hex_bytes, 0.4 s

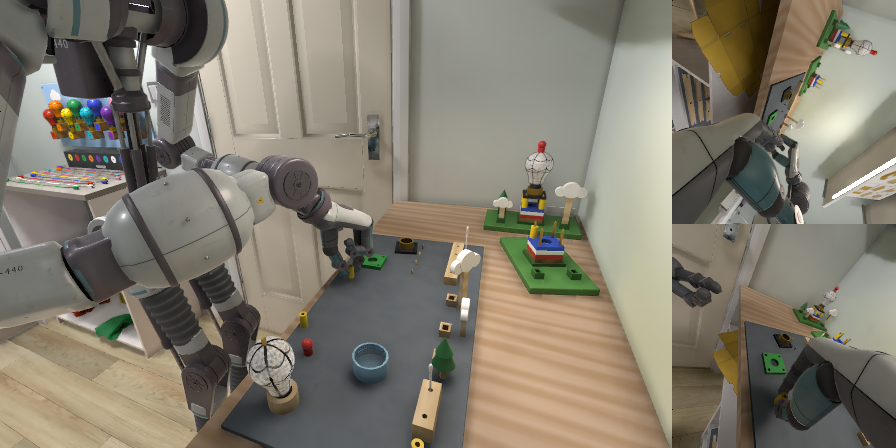R 5 370 626, 4 100 2, 85 -5 52, 0, tips 21 43 153, 25 71 155, 9 54 83. L -97 269 869, 10 -62 -77, -60 -66 45, 119, tips 21 14 152, 30 -130 154, 6 -130 154. Base. Camera 415, -3 40 92, 100 7 0

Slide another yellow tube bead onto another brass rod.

63BB196BC800800800FFF80080080080080080080080F7F5800800800800800800000800800800800800800800800800800800800
